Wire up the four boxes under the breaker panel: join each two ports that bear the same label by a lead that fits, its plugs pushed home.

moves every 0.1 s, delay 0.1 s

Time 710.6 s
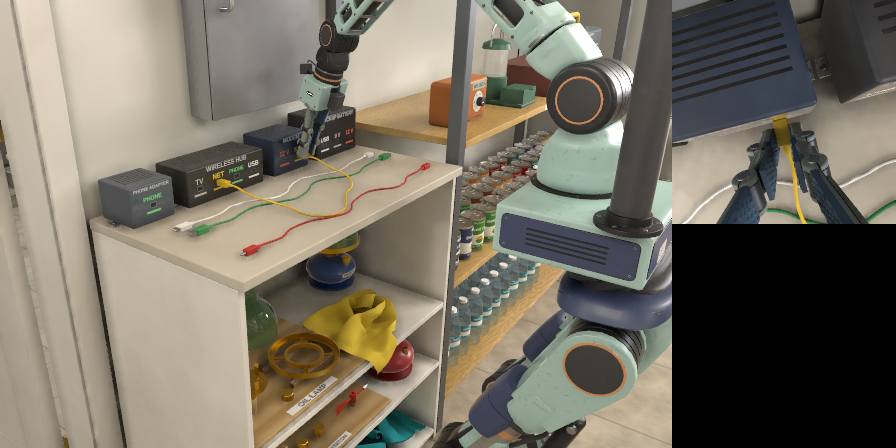C523 R481601610473594521561500579022e546487538

hold
hold
hold
R501498499
R507486495500501500500
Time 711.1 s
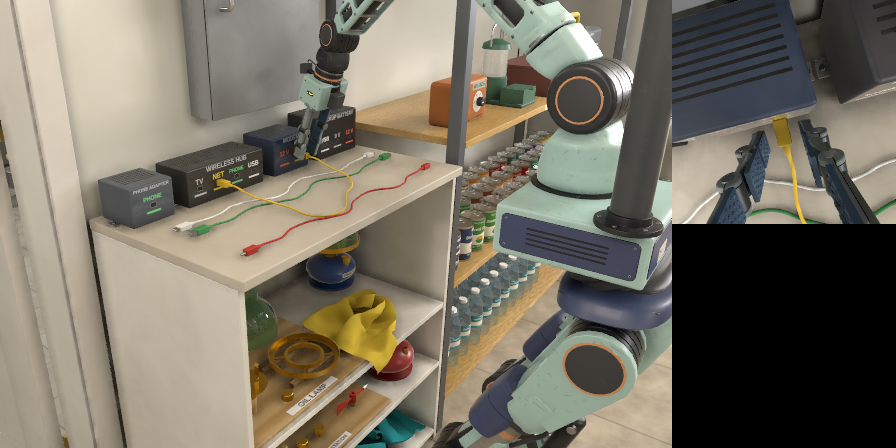C523 R481601610473594521561500579035e546486538

R515473493500504500500
R524472499500514501500
R531481509499526500500
R532490516499532500500
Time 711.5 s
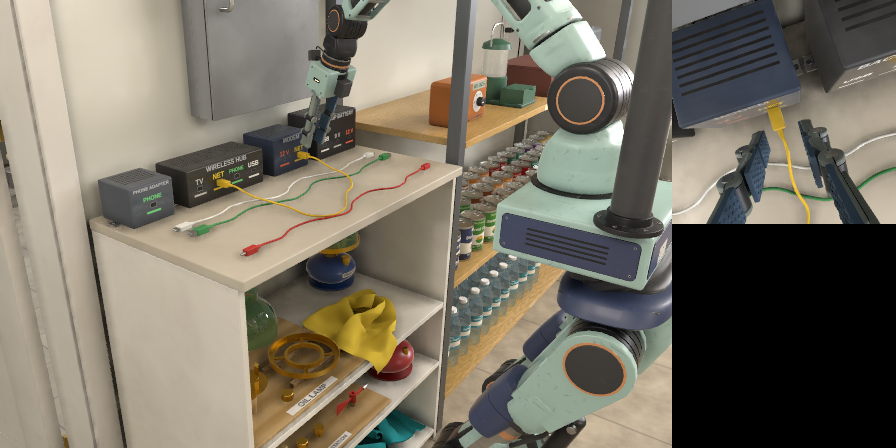C523 R489591609476594525572500569035e550479531

R531494519500534499500
R530497519500534499500
R527499520500534500500
R525500523500534500500
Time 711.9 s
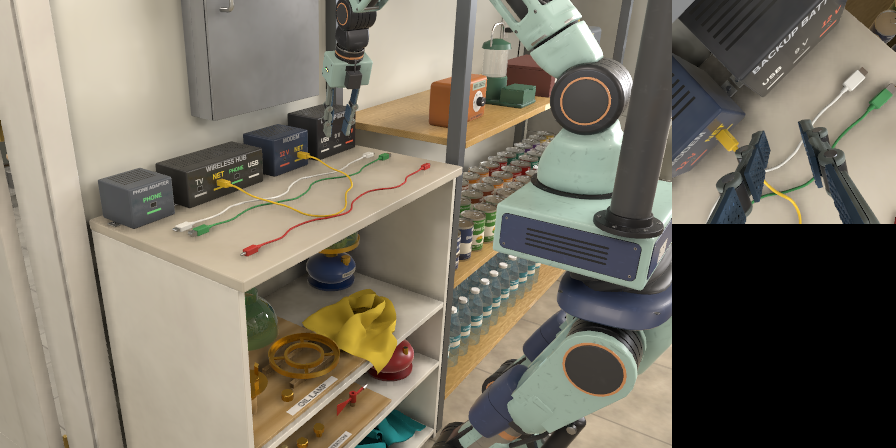C523 R503589618493594533598501519035e544481527

R523503524500534499500
R521505525500534499500
R519506526500534500500
R518508527500533500500
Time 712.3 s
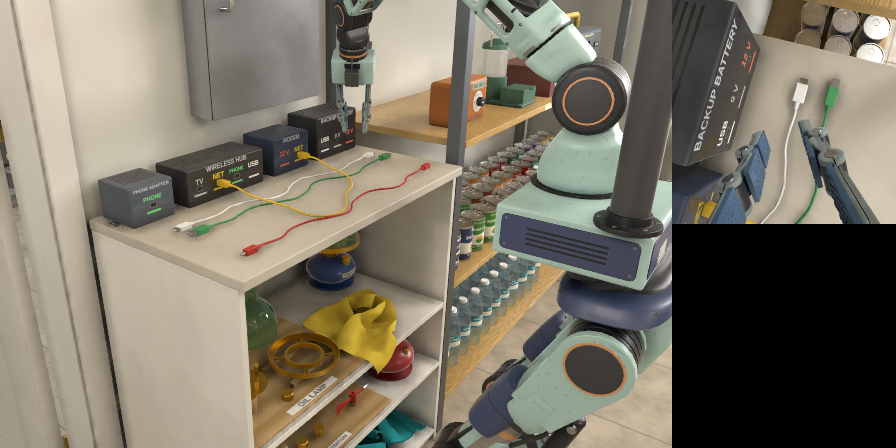C523 R513590629510594532595500469035e535492531

R516512525501531500500
R511521517501522500500
R506525509500511500500
R503517503500504500500
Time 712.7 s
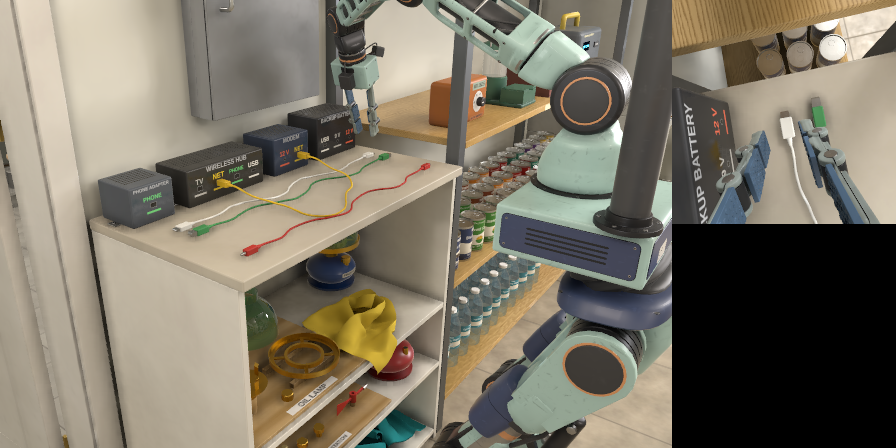C523 R517597637520594527580500440035e531505539

hold
hold
hold
R500511501500500500494
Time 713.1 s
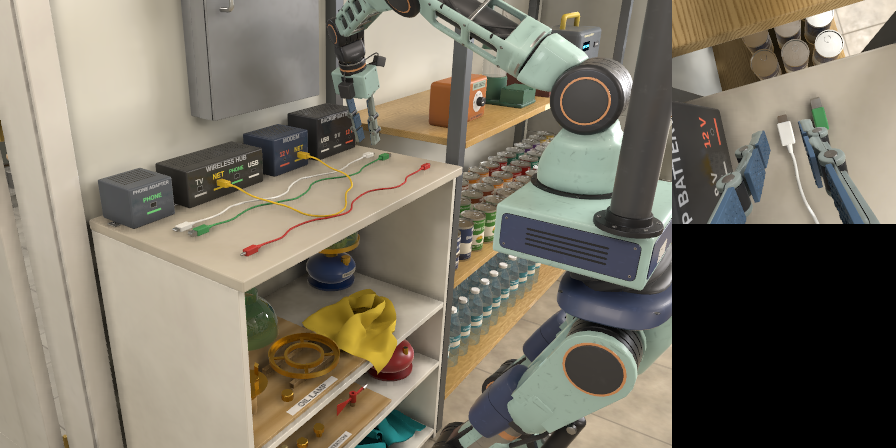C523 R518600637521594527579500439035e531506540

R499521500500501499500
R499523500
R499517500500500500471
R501509500
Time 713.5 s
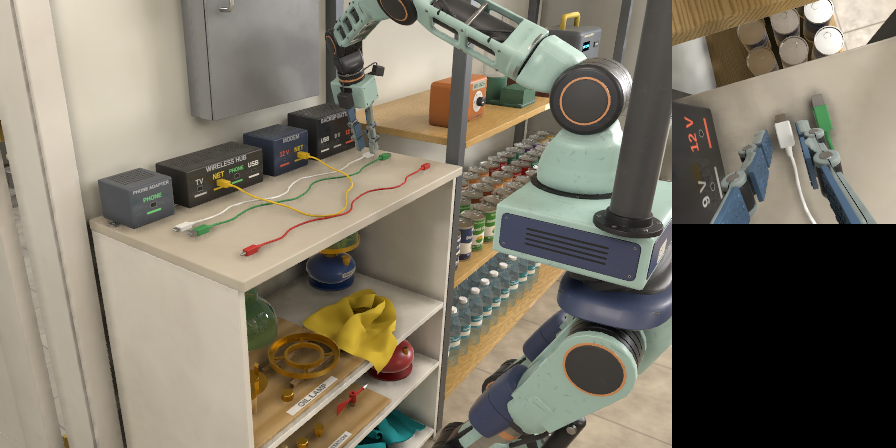C523 R518608637522594526578499438023e529510541

R500503500
hold
hold
hold
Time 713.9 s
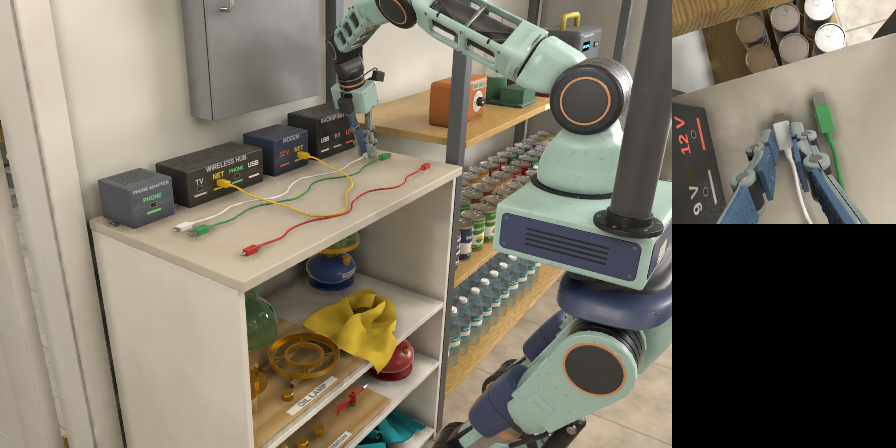C523 R518609637522594526579499438016e529511541

R500498500
R500483499500497500500
R500469496501492500500
R500470491500481500500
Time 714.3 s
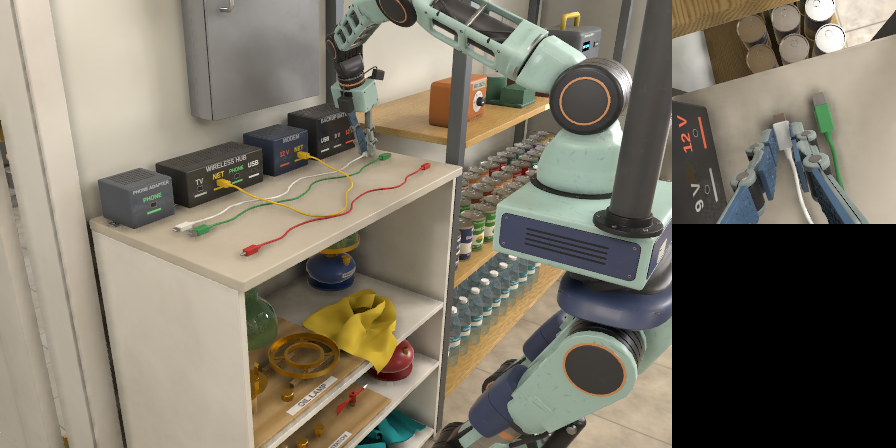C523 R518602637520594528582500443016e530505539

R499482487500471500500
R498489485500466500500
R497491484500465500500
R496493486499465500500
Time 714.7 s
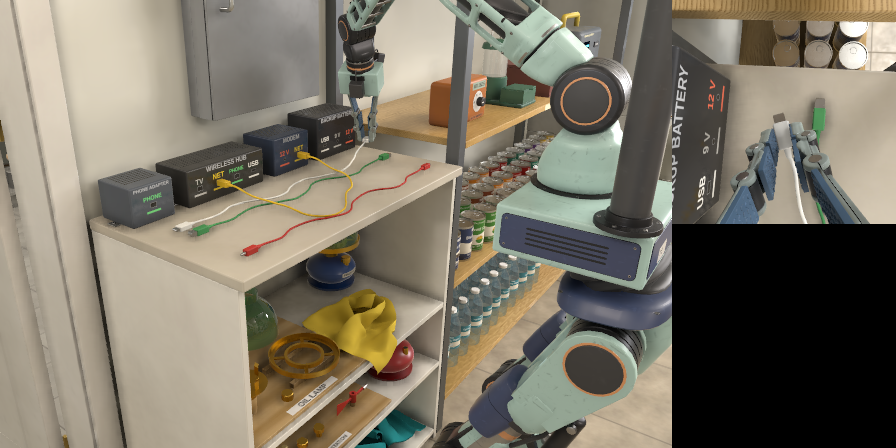C523 R517596631507594534598500480016e539489533

R494496489499465500500
R491499491500465500500
R488502492500465500500
R485504493499464500500
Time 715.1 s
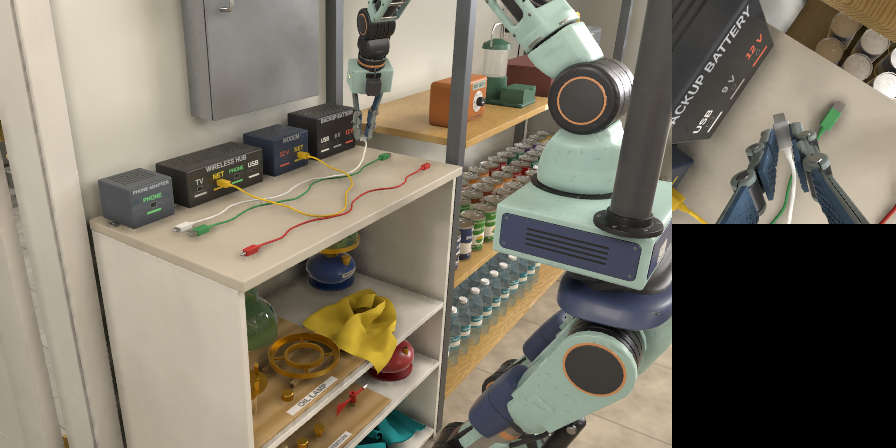C523 R514595626489594533595500532016e552481537

R484505495499465500500
R483507499500469500500
R481509502500475500500
R480511508500484500500
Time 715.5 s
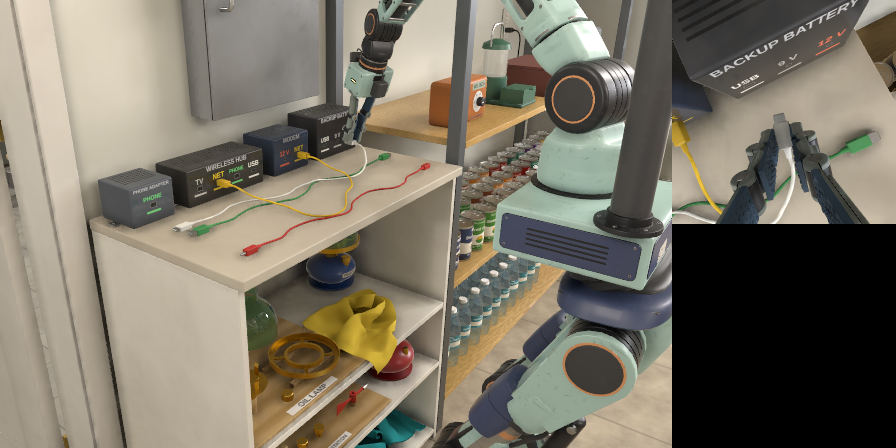C523 R506597625476594523569500573016e560483546

R482511511e491518513
R488507508500498501500e492512506
hold
hold
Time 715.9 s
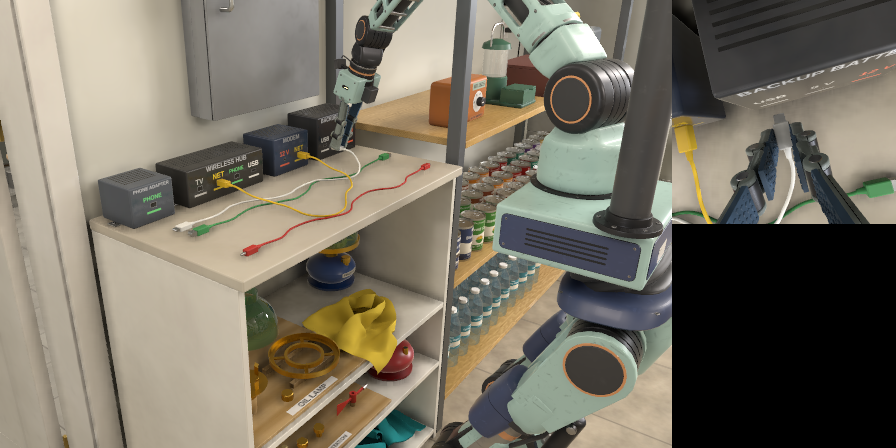C523 R500601628473594520561500579016e557488550

hold
hold
R496500502
R491500504
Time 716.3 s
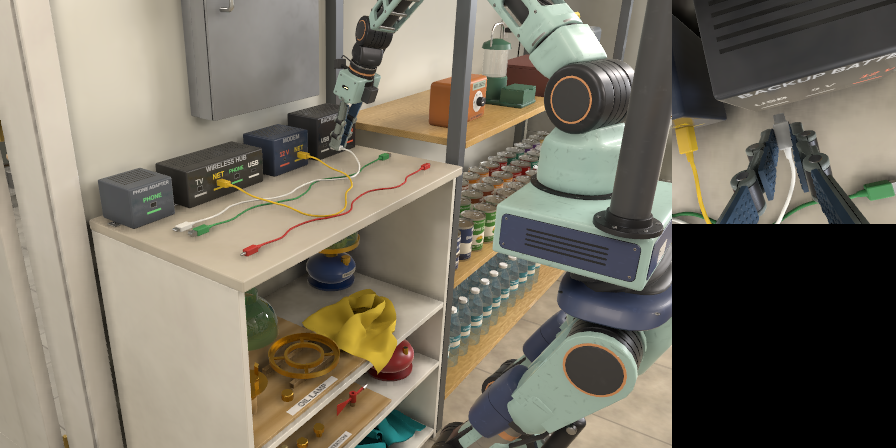C523 R500601628473594521561500579016e557488550

R490500505
R492500506
R492500507501500501500
R490501508
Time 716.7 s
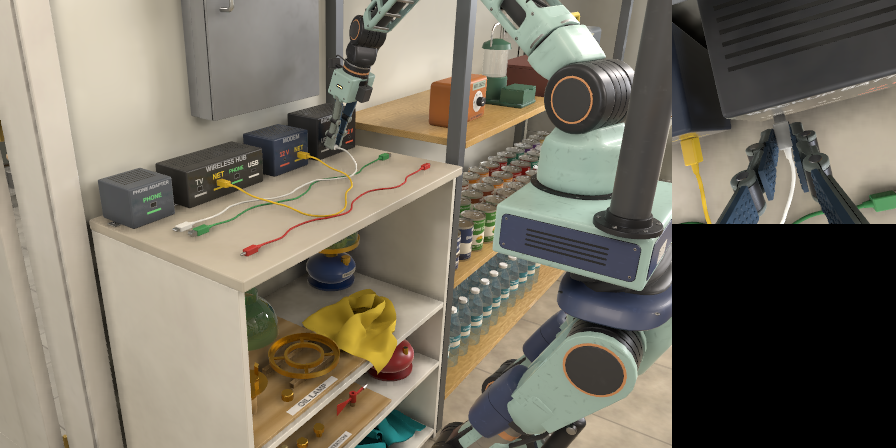C523 R497601630473594520561501579016e555491551

R488501510502500502500
R486501511503500503500
R486501511
R490501508
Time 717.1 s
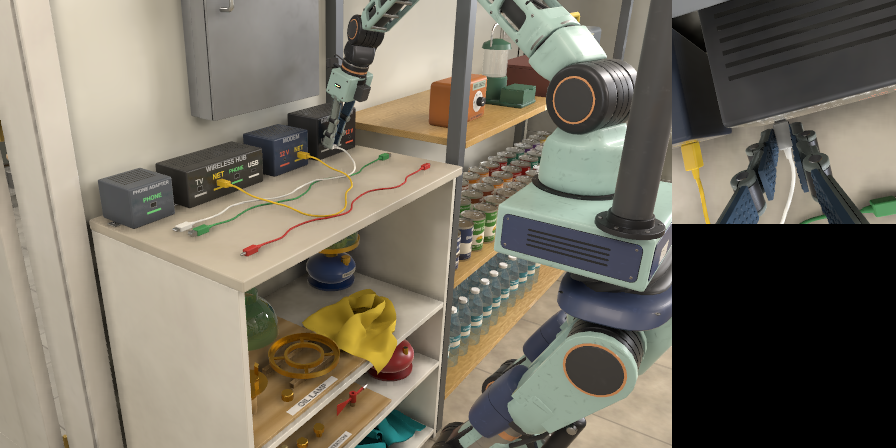C523 R495601631473594520561501579016e554493552

R495500503502500502500
R500500499501500501500
R501500498
hold
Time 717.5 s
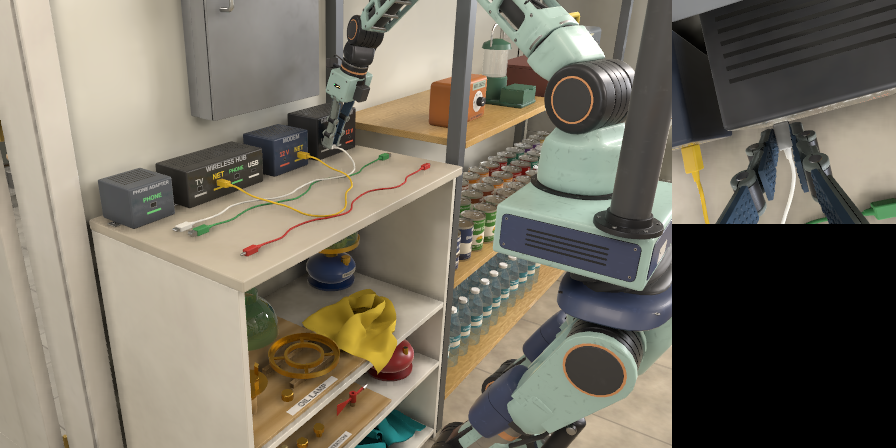C523 R495601631473594520561500579016e555491551

R501500499500500500500
hold
R501500499500500500519
hold
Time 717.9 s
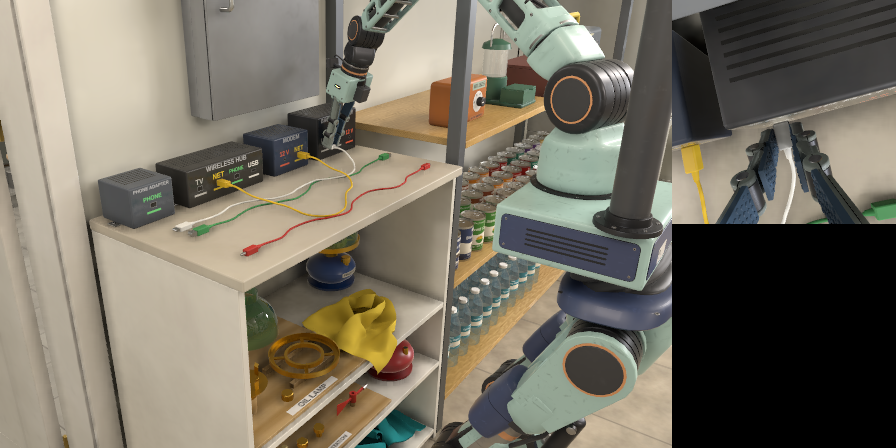C523 R496601631472594521561500579018e555491551

hold
hold
R501497499
R506484493
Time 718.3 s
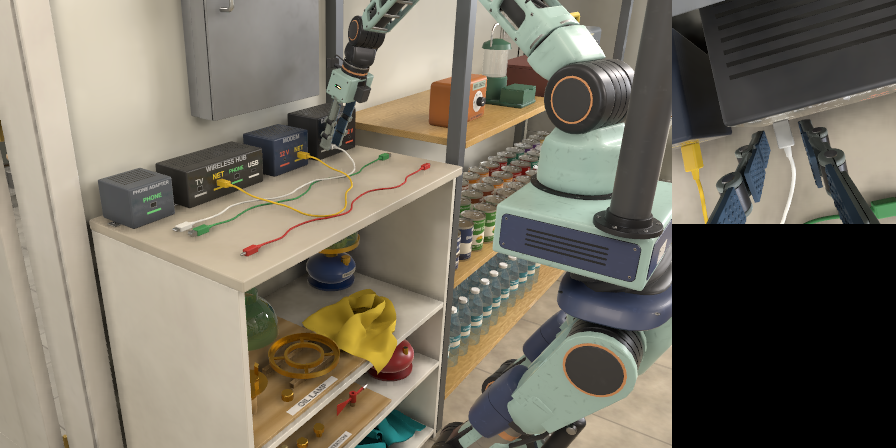C523 R496601630472594521561500579035e555491551

R508472485500498500500
R497473468500490500500
R482484452500483499500
R472492443500479499500
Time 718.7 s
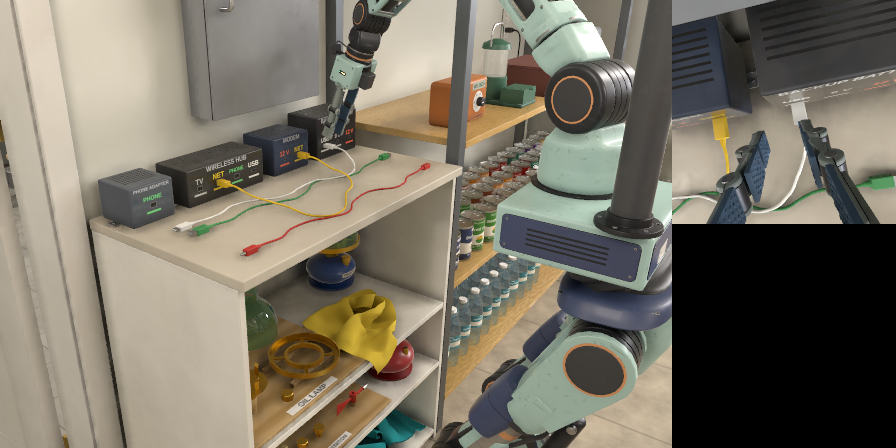C523 R493590614470594516546500589035e560481543

R468495442499478500500
R467497443499477500500
R467498444499477499500
R465498443499477500500
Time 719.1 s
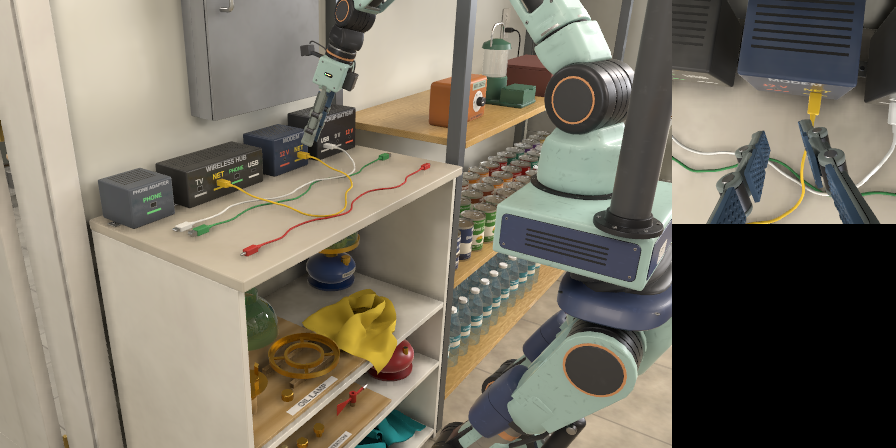C523 R479589589466594505514500599035e559477537

R464499443499477500500
R464500445500477500500
R463501447500477500500
R461502447499477500500
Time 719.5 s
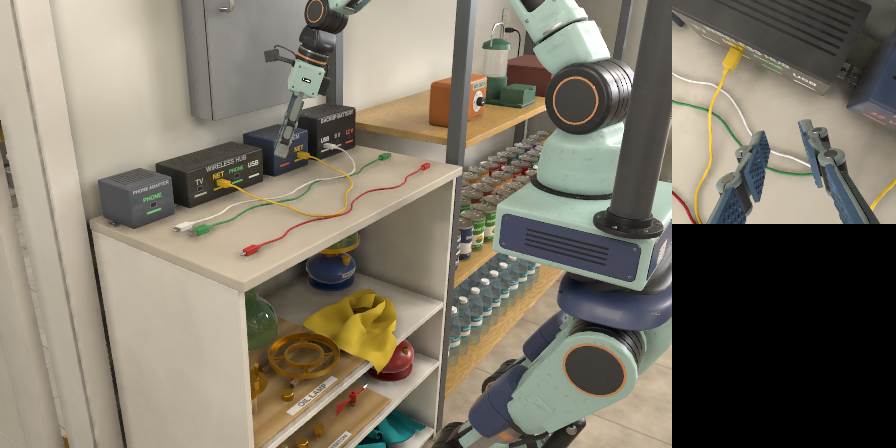C523 R465589568467594495484500599035e554478534

R459502448499477500500
R459503449500477501500
R459504450500478501500
R458504450500478500500
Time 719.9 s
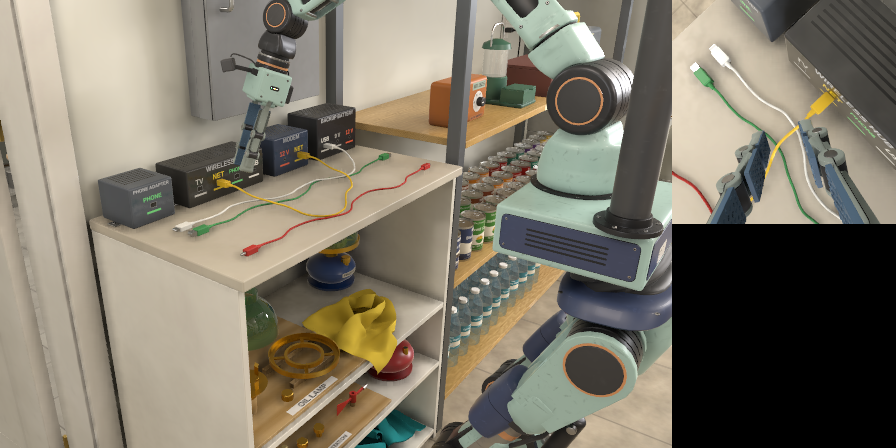C523 R445590543471594482448500585035e543485533

R457505451500478500500
R458507452500478501500
R462511456499480501500
R474518471500486501500
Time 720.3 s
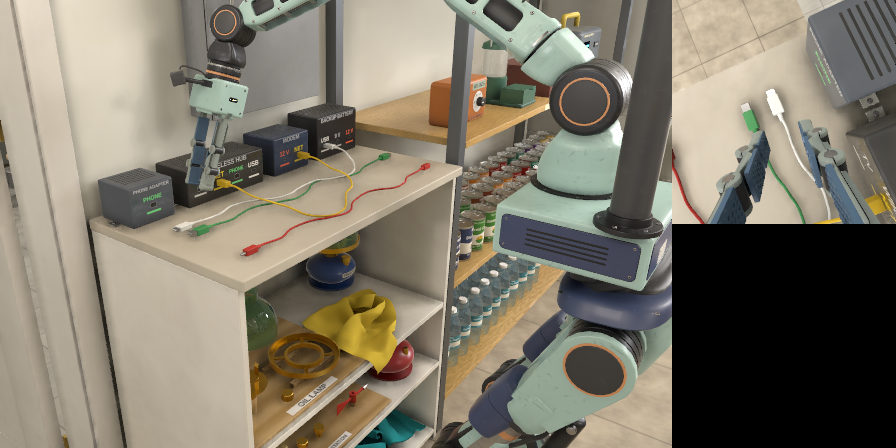C523 R429594524478594474424501565035e528499529

R486524485500493501500
R496516496
hold
hold
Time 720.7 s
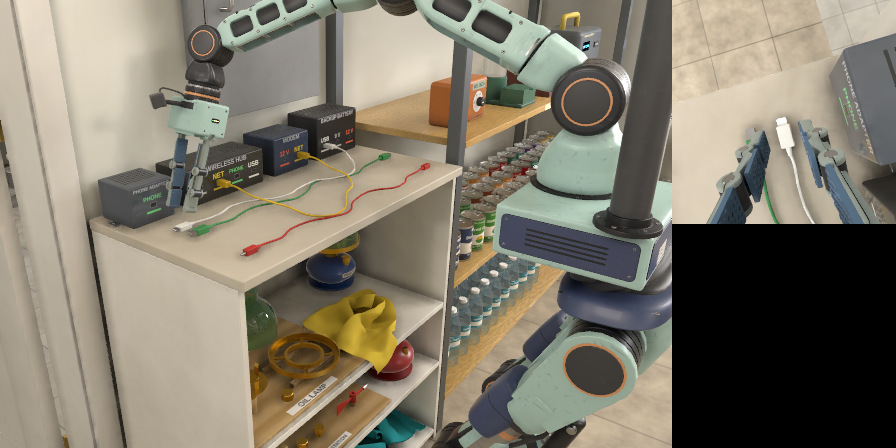C523 R427600522479594473422500562035e524505528

hold
R501511501500499500494
R502520501
R502522501500499499500
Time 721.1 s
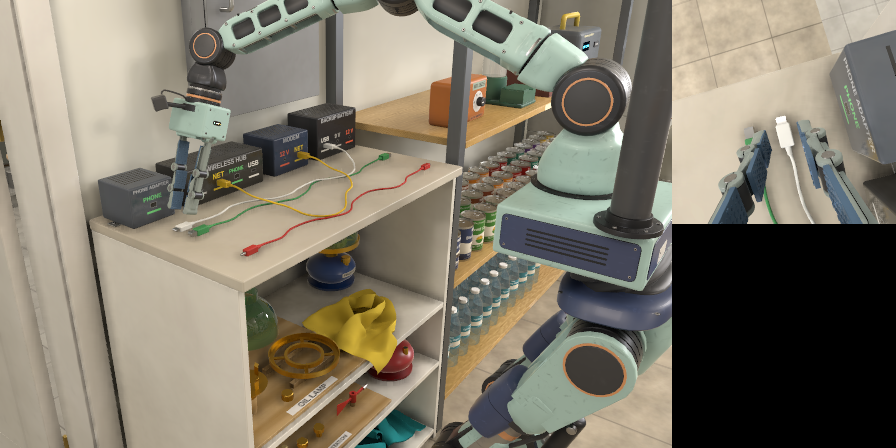C523 R427604522479594473421500562029e523507529

R501516500500500500471
R500509500500500500500
R500503500
hold
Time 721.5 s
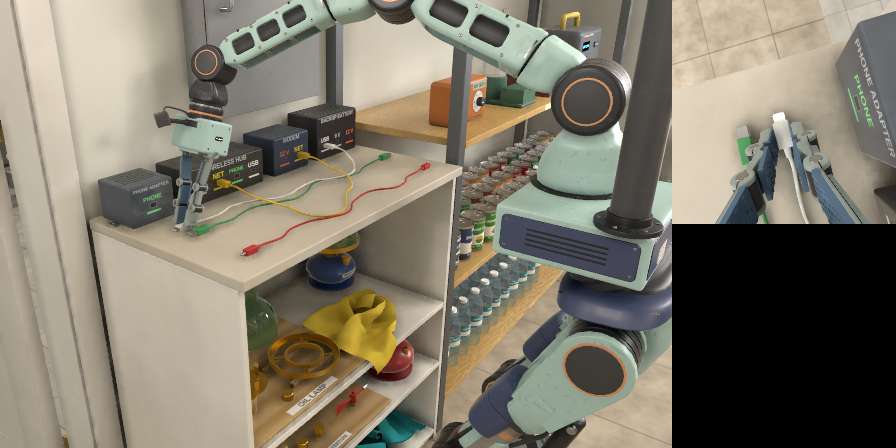C523 R427608522479594473421500561016e523509529

hold
hold
R500498500
R503483502500502500500
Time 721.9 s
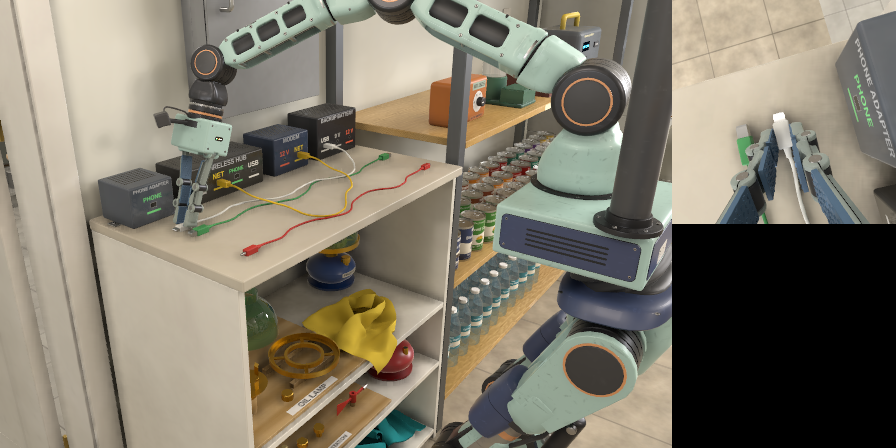C523 R428607522479594473421501562015e523509529

R508468506500507500500
R522465515500519500500
R536473525500530500500e537445494
R543479530499534500500e539447489
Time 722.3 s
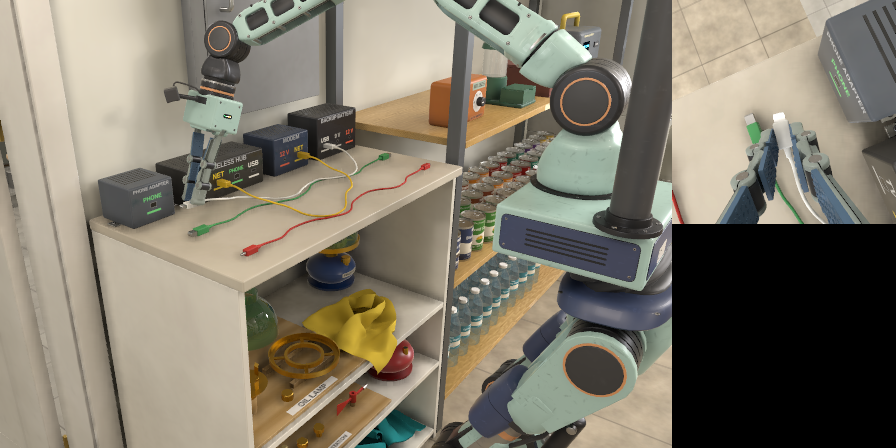C523 R436595528472594480440500580015e534492528

R543483532499535499500
R539489534500535499500
R535494537500536499500
R530500540500536499500
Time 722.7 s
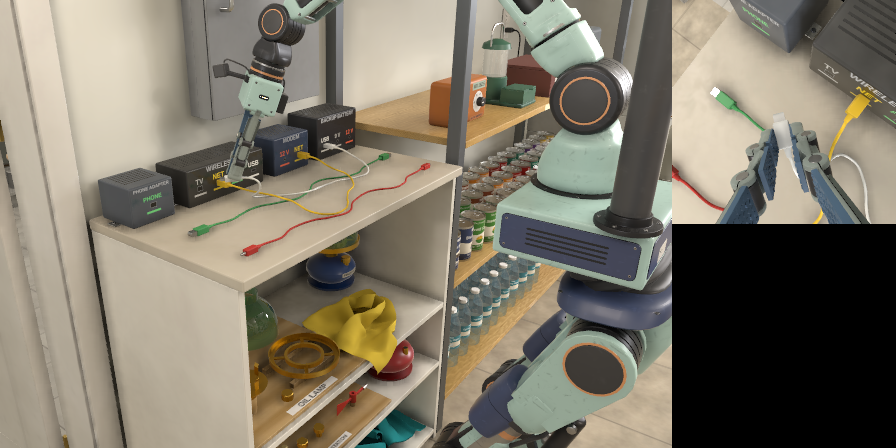C523 R453590543465594496489500599016e547476521

R525506542500535499500
R522512545500535499500
R519514547500535499500
R512515545501530500500
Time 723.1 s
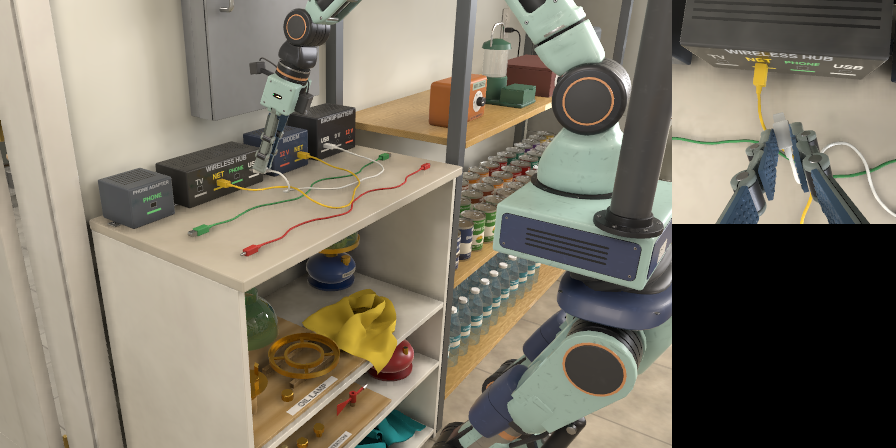C523 R464595565469594515546501589016e546475518

R504515539501523500500
R494514529501514500500
R488512519501506500500
R490507509
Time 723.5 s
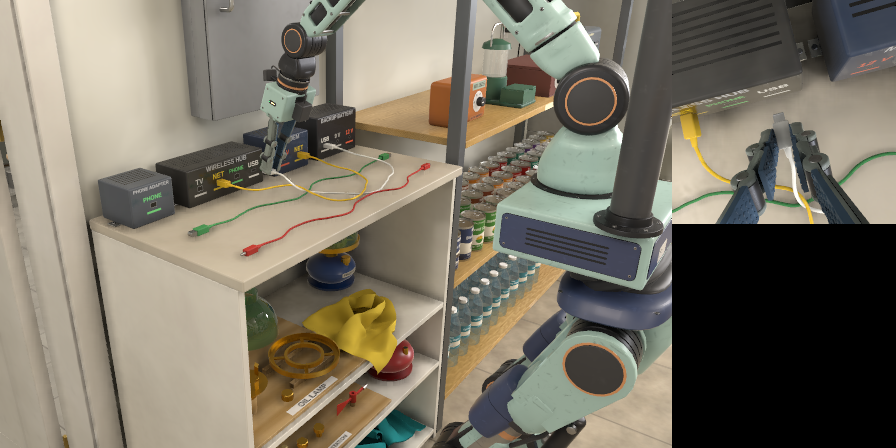C523 R462600576473594521561500579016e538482519

R496502503500500500500
hold
hold
R497500502
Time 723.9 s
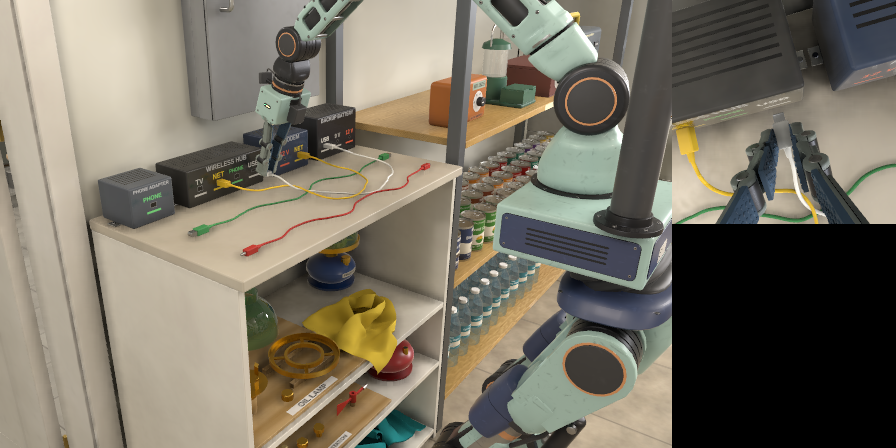C523 R460601577473594521561500579016e537483520

R494499505
R492500506
R491500506
R492501506501500501500
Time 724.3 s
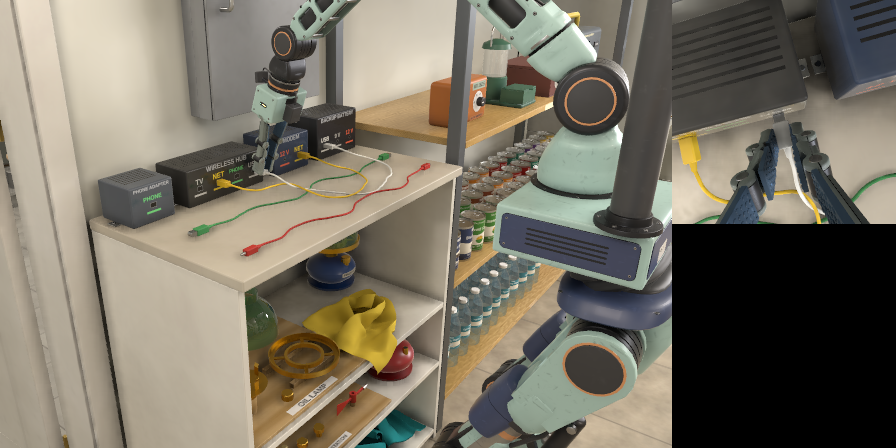C523 R458601578473594520561500579016e535486521

R490501508
R488501509502500503500
R486501511
hold
